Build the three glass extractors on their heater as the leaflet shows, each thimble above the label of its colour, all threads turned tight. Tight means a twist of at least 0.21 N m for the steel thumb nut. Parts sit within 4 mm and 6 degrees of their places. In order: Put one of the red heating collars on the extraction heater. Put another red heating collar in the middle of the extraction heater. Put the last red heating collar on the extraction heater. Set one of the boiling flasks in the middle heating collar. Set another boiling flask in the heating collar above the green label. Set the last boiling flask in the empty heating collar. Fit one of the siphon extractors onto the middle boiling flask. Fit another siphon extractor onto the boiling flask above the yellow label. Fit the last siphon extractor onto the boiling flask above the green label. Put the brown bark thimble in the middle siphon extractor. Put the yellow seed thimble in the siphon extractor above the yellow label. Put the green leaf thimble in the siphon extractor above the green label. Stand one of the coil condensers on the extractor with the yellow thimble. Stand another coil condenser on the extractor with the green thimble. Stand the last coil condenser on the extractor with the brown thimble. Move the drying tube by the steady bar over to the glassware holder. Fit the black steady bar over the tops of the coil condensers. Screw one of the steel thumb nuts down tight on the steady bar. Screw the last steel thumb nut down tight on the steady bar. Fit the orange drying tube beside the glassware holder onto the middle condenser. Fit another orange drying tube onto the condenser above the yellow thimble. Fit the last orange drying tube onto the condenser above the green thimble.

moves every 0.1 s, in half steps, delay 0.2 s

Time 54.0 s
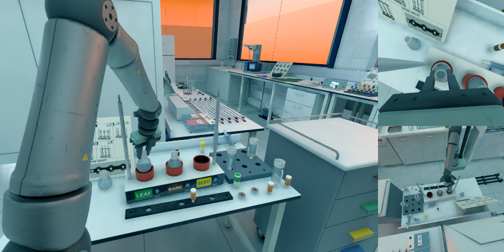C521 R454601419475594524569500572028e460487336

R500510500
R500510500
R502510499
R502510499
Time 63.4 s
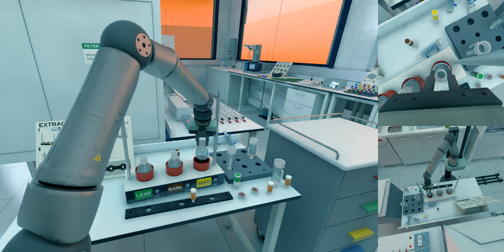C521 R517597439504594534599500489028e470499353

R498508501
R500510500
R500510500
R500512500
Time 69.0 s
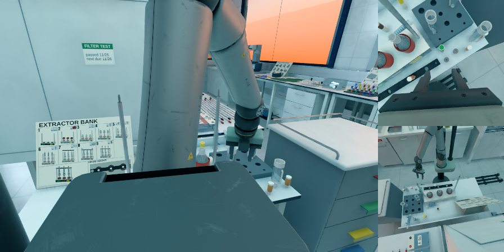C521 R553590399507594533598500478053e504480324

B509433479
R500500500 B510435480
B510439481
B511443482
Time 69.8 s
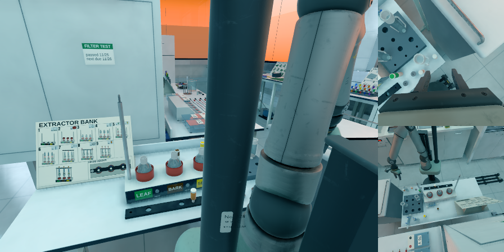C521 R619590408511594532594500467053e562480338

B507474492
B504482495
B502491497
hold
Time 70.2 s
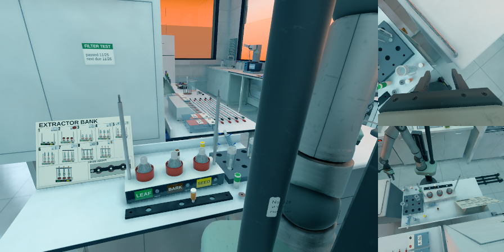C521 R638590410512594532593500464053e577480342

hold
hold
hold
hold
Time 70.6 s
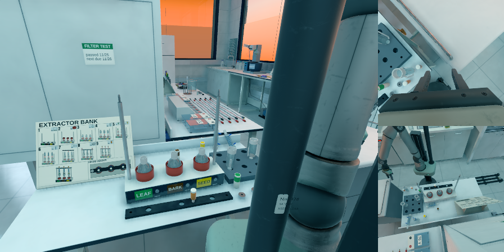C521 R640590410513594532593500463053e580480343

R500492500e500492500
R500478500e500478500
R500464500e500464500
R500454500e499458499
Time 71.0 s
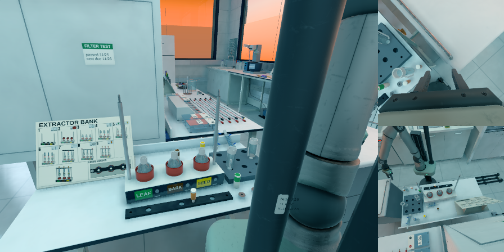C521 R640589410513594532593500463053e580479343

R500446500e496456493
R500452500e499458496
R500460500e500460500
R500464500e500460503
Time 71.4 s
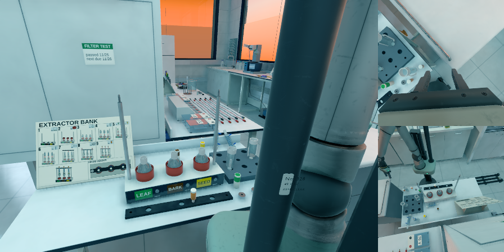C521 R640579410513594532593500463053e579470342

R500462500e500460500
R500462500e500460500
R501464499e501460501
R499474501e504462507
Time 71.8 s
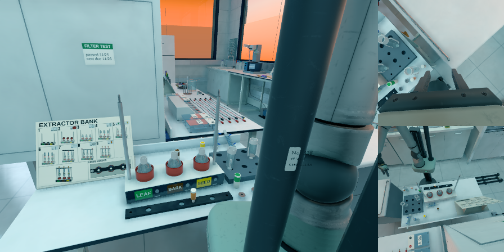C521 R640569410513594532593500463053e579459342

R500488500e504478507
hold
hold
hold
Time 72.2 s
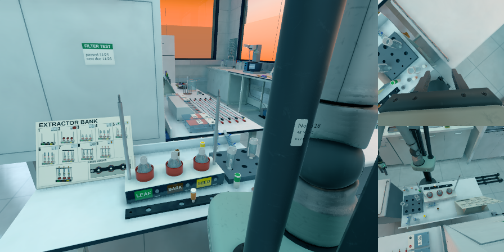C521 R640565410513594532593500463053e580454343

hold
R480516506499500501513
R458534514496500501500
R435550523492500503500
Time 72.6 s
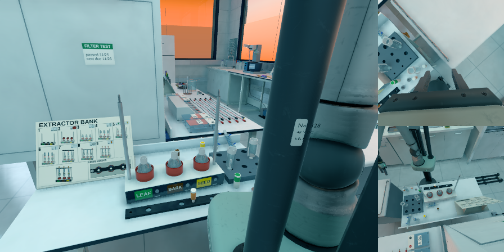C521 R640565410513594532593500463053e580454343

R422562527490500504500
R415568528490500504500
R412568528490500504500
R414566527490500504500
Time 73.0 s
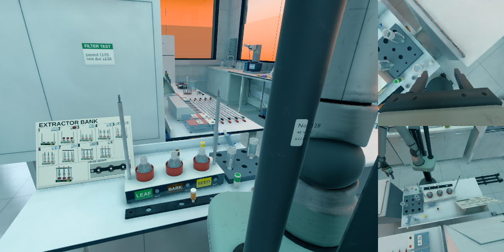C521 R625577415510596526593500463066e581455349

R419562527492500503500
R432552523494498503500
R446542517494498503500
R465528510
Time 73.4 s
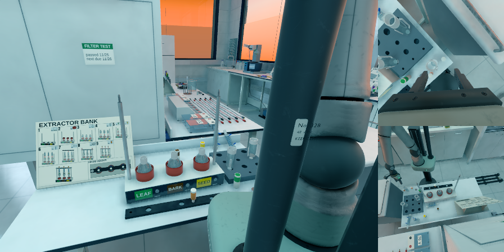C521 R607592421508598519593499463066e580459363

R479516507499500501500
R490506504499500501500
hold
R500500500
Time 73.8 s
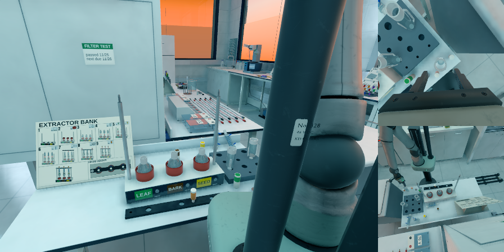C521 R600597423507598516593500464066e578462371

hold
hold
hold
R501530504500504500500
R504558507500506500500
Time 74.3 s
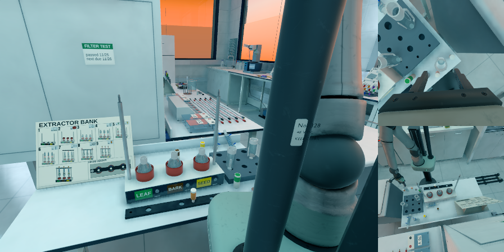C521 R599597423507599516593500464066e577462371

R506566511500504500500
R506558508
R503544506500502500500
R501530504
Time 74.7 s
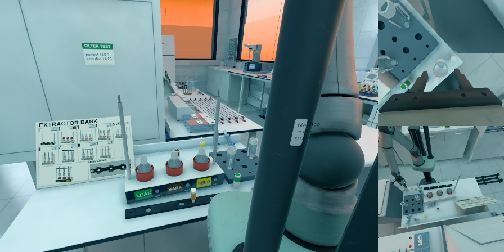C521 R600609425507599516592500461066e582469384

R500514503
hold
hold
hold
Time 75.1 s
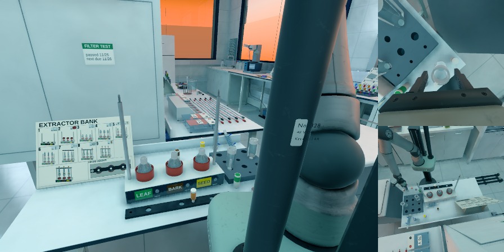C521 R601614426507599515592500460066e584472387

R501500499500500500460
R501500499500500500460
R500500500501500501460
R500500500500500500490
R500488500500500500490
